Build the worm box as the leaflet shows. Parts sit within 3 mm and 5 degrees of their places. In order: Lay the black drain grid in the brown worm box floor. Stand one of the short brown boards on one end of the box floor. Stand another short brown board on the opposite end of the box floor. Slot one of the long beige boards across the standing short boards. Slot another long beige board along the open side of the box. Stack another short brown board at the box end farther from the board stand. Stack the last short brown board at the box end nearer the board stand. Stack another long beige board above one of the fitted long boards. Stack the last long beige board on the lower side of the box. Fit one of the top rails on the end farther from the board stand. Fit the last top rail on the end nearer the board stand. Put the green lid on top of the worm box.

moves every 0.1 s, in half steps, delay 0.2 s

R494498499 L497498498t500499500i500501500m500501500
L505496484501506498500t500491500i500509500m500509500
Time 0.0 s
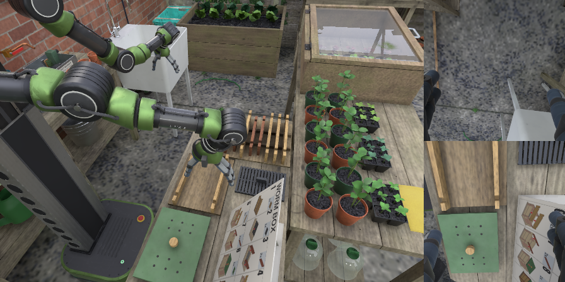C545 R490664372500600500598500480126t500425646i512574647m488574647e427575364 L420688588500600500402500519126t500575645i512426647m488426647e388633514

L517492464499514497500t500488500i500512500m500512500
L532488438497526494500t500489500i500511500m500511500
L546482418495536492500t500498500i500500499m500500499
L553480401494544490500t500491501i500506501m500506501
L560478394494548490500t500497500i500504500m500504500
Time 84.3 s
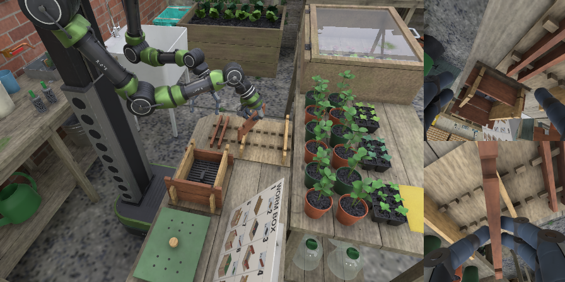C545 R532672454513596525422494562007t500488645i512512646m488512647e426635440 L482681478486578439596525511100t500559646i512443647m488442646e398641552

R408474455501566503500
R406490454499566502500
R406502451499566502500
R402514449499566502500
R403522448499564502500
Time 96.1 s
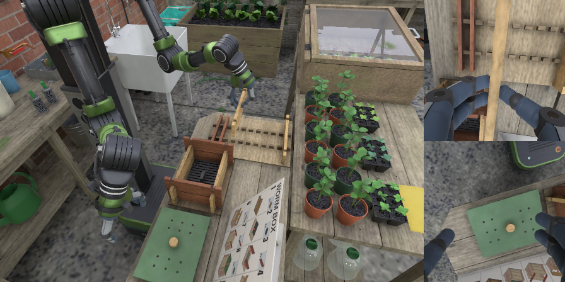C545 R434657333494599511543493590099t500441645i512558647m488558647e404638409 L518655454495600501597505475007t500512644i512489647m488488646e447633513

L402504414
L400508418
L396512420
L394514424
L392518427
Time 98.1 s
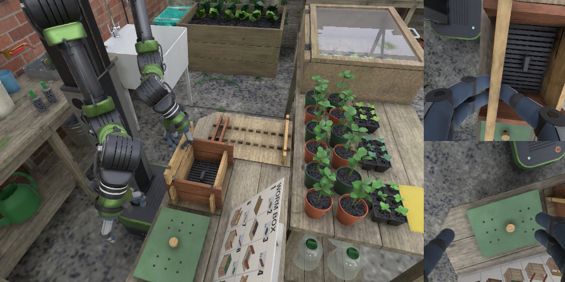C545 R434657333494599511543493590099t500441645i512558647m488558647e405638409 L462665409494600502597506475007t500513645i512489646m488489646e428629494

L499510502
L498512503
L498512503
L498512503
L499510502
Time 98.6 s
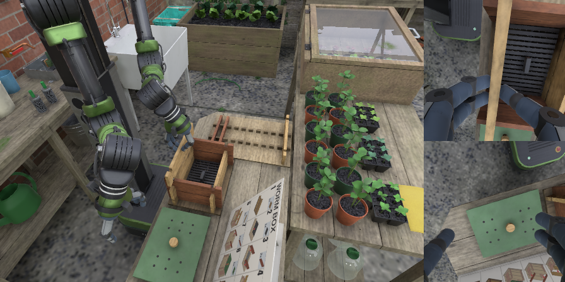C545 R434657333494599511543493590099t500441645i512558647m488558647e405638409 L462667408493600503597508476007t500513645i512489646m488489646e429629493

L499508502
L498504503
L500502504
hold
L500502504
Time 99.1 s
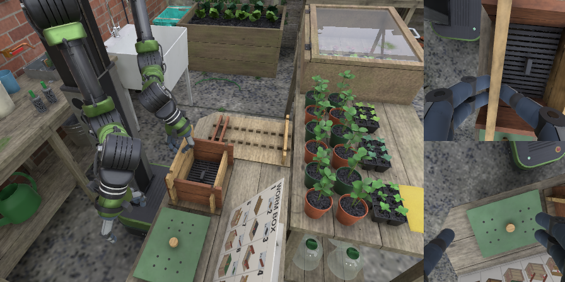C545 R434657333494599511543493590099t500441645i512558647m488558647e405638409 L462670408493600504597508476007t500513645i512489646m488489646e428629493

L499506506497500501500
L499508506
L498510503
L498510503
L498510503
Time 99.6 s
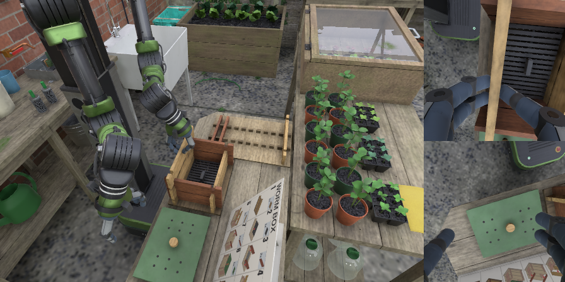C545 R434657333494599511543493590099t500441645i512558647m488558647e405638409 L463671409493600503597508476007t500513645i512489646m488489646e428630494

L497508501
L497506501
hold
hold
Lt500490496i500510496m500509496
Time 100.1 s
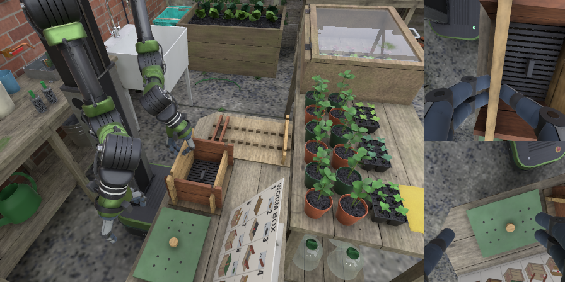C545 R434657333494599511543493590099t500441645i512558647m488558647e405638409 L462674409493600502597508476007t500513645i512489646m488489646e428630495

L498502503t500497499i500503499m500503499
Lt500501500i500499500m500499500
L498496503t500502500i500498500m500498500
L498474503t500503500i500497500m500497500
L504448505t500503500i500496500m500496500
L529432515t500503500
L558434527i500497500
L589450541i500498500m500498500
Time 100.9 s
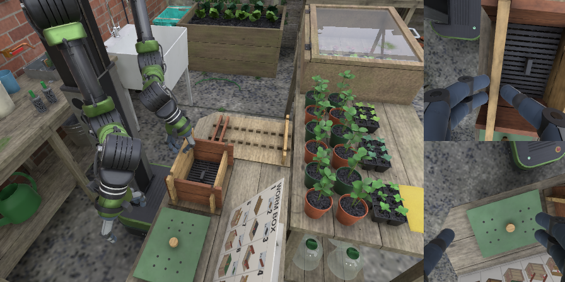C545 R434657333494599511543493590099t500441645i512558647m488558647e405638409 L463669409493600502597508476015t500517645i512485647m488485646e428630494

L610468549t500501500
L620482552498500499500i500499500
L622488553
L622490553
L622490553
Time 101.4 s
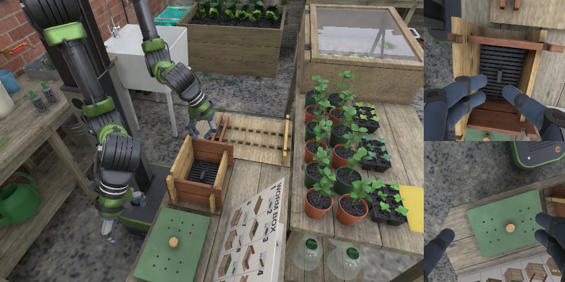C545 R434657333494599511543493590099t500441645i512558647m488558647e405638409 L485660418492600502597508476019t500519645i512482647m488482646e436629496

L622490553
L621490555
L621490555
L623490556499500497500
L623490556
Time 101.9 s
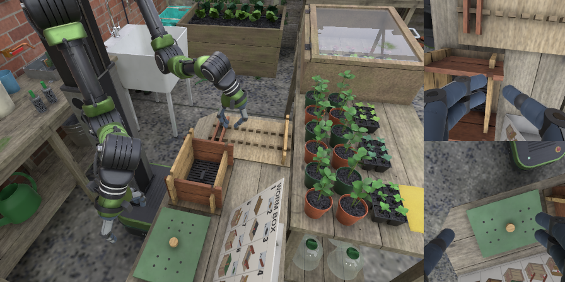C545 R434657333494599511543493590099t500441645i512558647m488558647e404638409 L513658430492600502597508476019t500519645i512482647m488482646e448627499

L622490553
L622488553
L622488553
L621488555499500497500
L619488554
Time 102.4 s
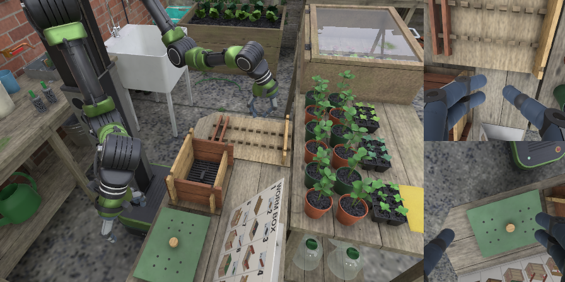C545 R434657333494599511543493590099t500441645i512558647m488558647e404638409 L541656441493600502597507476019t500519645i512482647m488482646e462620500

L614488551
L604488548
L583490540
L562492532
L535494519
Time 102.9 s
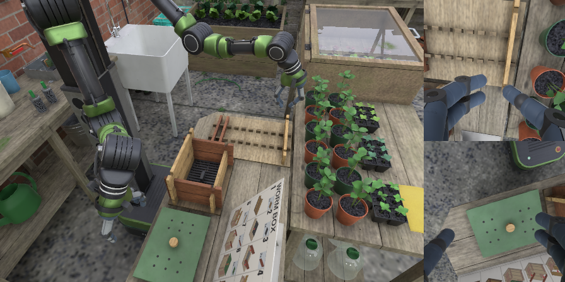C545 R434657333494599511543493590099t500441645i512558647m488558647e404638409 L567654452493600501597507476019t500519645i512482647m488482646e479607502

hold
hold
hold
hold
hold
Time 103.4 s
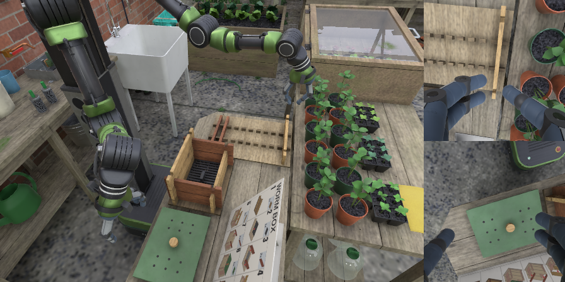C545 R434657333494599511543493590099t500441645i512558647m488558647e404638409 L574654455494600501597506476019t500519645i512482647m488482646e485600502

R499500502 L498502503
R499510502e503510499 L498510503e501508498
R498524503e503524499 L496524502e501522498
R498540503e503540499 L496540502e501538498
R498552503e502548501 L498552503e503544499
R499560502e501552503 L498560503e503546499
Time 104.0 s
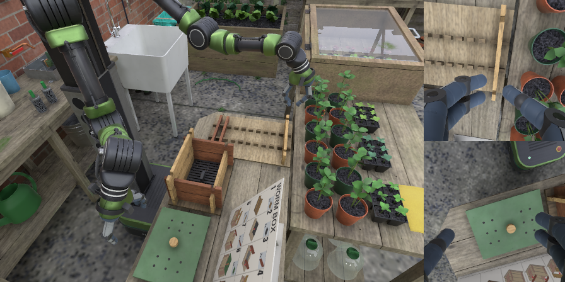C545 R434660333494599511543493590099t500441645i512558647m488558647e404640409 L574657455494600501597506476019t500519645i512482647m488482646e485602502

R498556503e502550501 L498554503e503546499
R498552503e502550501 L498552503e503546499
R498548503e503550499 L498548503e503546499
R498548503e503550499 L498548503e503546499
R498548503e504550498 L498546503e504546498
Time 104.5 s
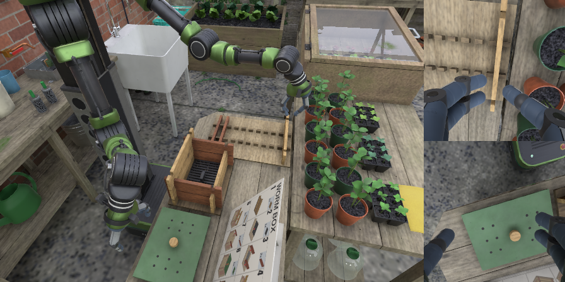C545 R434673333494599511543493590099t500441645i512558647m488558647e404652409 L574670455494600501597506476019t500519645i512482647m488482646e485614502

R499548502e504550498 L499548502e504546498
R499550502e504550498 L499550502e503548499
R499550502e503550499 L496552502e501548498
R498548503e501550498 L496550502e501546498
R498546503e501548498 L498546503e503546499
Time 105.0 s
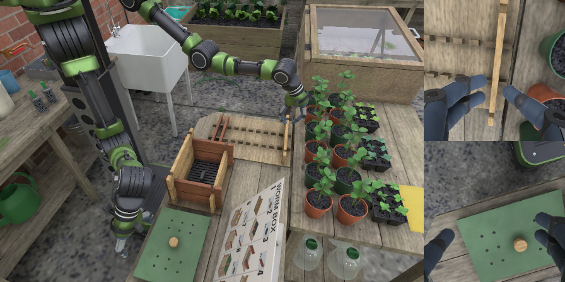C545 R434685333494599511543493590099t500441645i512558647m488558647e404663409 L574681455494600501597506476019t500519645i512482647m488482646e485625502

R498540503e505548496 L498540503e504544498
R499528502e506542494 L498528503e503538499
R499514502
hold
hold
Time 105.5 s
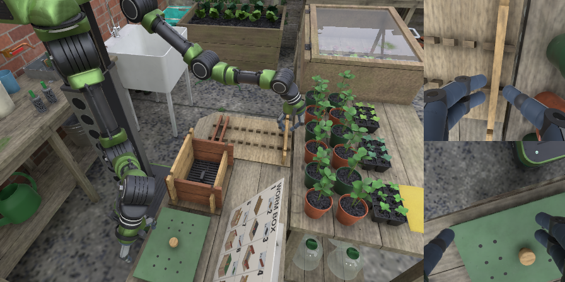C545 R434694333494599511543493590099t500441645i512558647m488558647e404674409 L574691455494600501597506476019t500519645i512482647m488482646e485637502

hold
hold
hold
L499512502
L499524502501502498500
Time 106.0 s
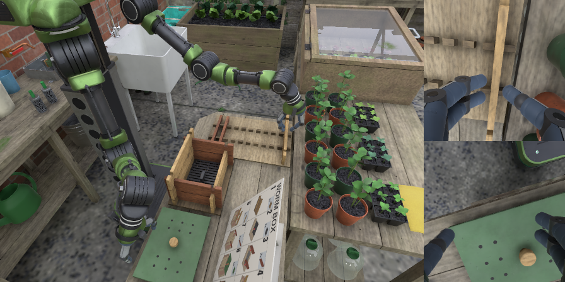C545 R434694333494599511543493590099t500441645i512558647m488558647e404675409 L574691455494600501597506476019t500519645i512482647m488482646e485638502

L496534502
L496536502
L496532502
L498526503
hold
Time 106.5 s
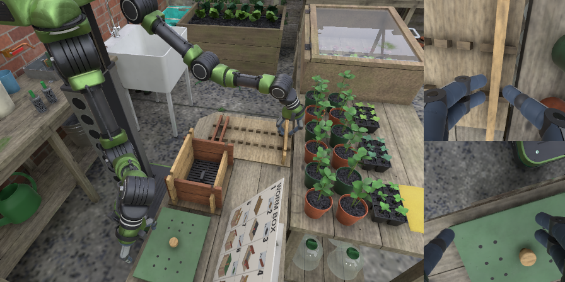C545 R434694333494599511543493590099t500441645i512558647m488558647e404675409 L574697455495600502597506475019t500519645i512482647m488482646e485638502

L498506503
hold
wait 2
Lt500496500i500505500m500504500
hold
Lt500496500i500505500m500504500
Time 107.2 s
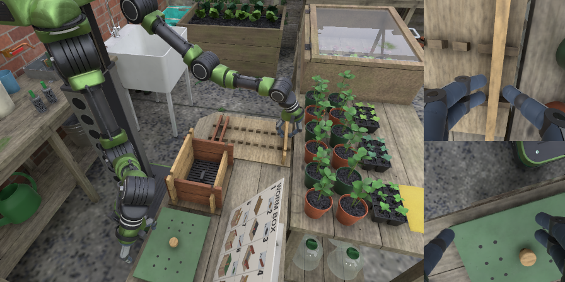C545 R434694333494599511543493590099t500441645i512558647m488558647e404676409 L574700455495600502597506475019t500519645i512482647m488482646e485638502

Lt500496500i500505500m500504500
Lt500496500i500505500m500504500
Lt500501500i500501500m500504500
Lt500498499i500503498m500501499
Lt500491497i500507497m500505498
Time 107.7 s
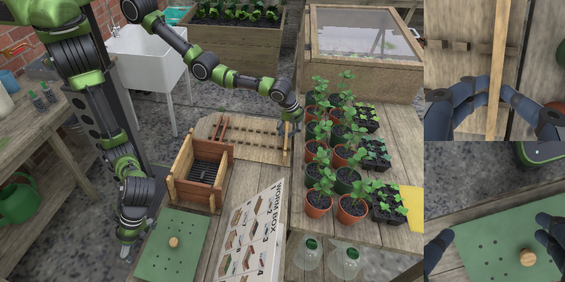C545 R434694333494599511543493590099t500441645i512558647m488558647e404676409 L574700455495600502597506475009t500514646i512488647m488487647e485638502

Lt500485493i500511495m500509496
Lt500484493i500513495m500511496
L498484503m500511495
L496458502
L489428498
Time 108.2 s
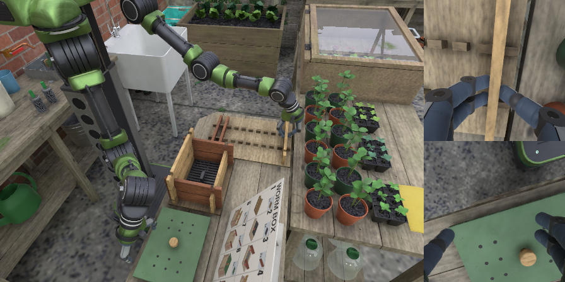C545 R434695333494599511543493590099t500441645i512558647m488558647e404676409 L574700455495600502597506475007t500512645i512488647m488488646e485638502

L479404492
L459396483
L436400474
L413416463
L396438455
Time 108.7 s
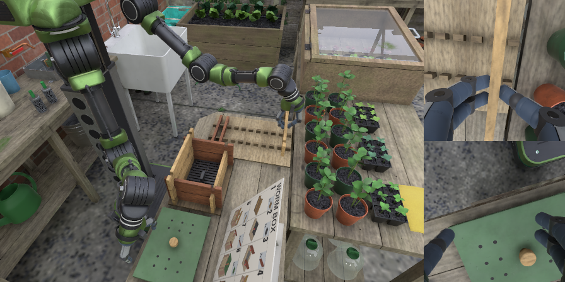C545 R434694333494599511543493590099t500441645i512558647m488558647e404676409 L569682453495600502597505475007t500512645i512489647m488488646e483640502

L387454447
L386464442
L386466437
L390466435
L393468430
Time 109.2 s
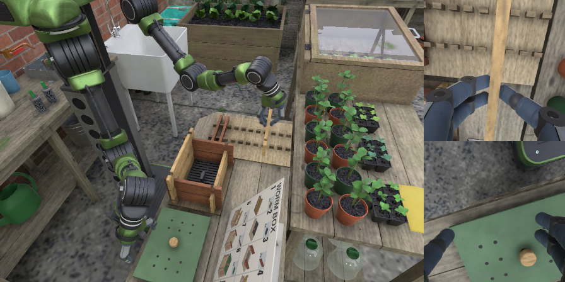C545 R434694333494599511543493590099t500441645i512558647m488558647e404676409 L546670441495600502597505475007t500512645i512489647m488488646e472648497

L396468425
L399470419
L402472414499500502500
L406476412
L407480410
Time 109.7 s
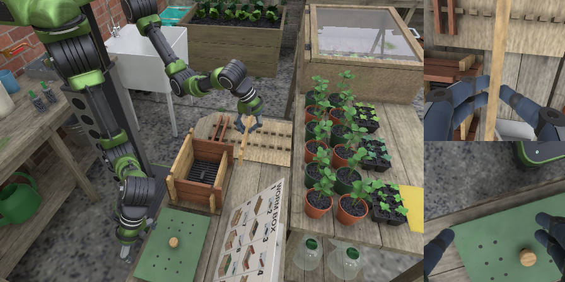C545 R434694333494599511543493590099t500441645i512558647m488558647e404675409 L523663424495600502597505475007t500512645i512489647m488488646e462649487

L410488412
L416500418
L431516436499500502500
L454530459
L476532481
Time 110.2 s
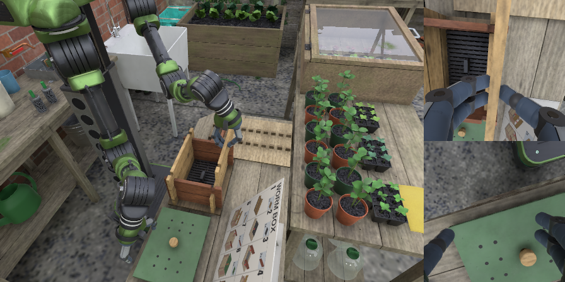C545 R434695333494599511543493590099t500441645i512558647m488558647e404676409 L503661404495600502597506475007t500512645i512489647m488488646e453643476

L490520494
hold
hold
hold
L499498502503500499500
L499500502505498499500
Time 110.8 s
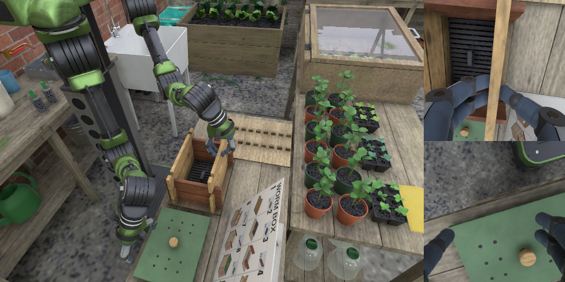C545 R434694333494599511543493590099t500441645i512558647m488558647e404676409 L499666399494600501597506475007t500512645i512489647m488488646e450643474

L499502502507498500500
L499506502
L499510502
L498510503
L498510503
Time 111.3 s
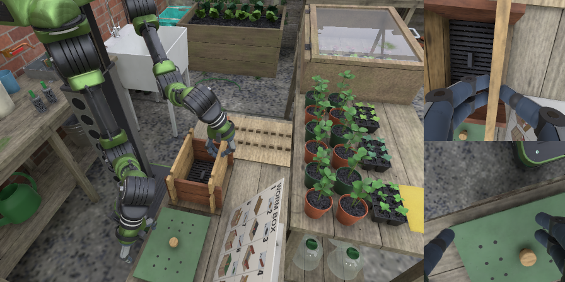C545 R434695333494599511543493590099t500441645i512558647m488558647e404676409 L499667399494600505597507476007t500512645i512489647m488488646e450642473

L498510503
L498510503
L498510503
L499506502
hold
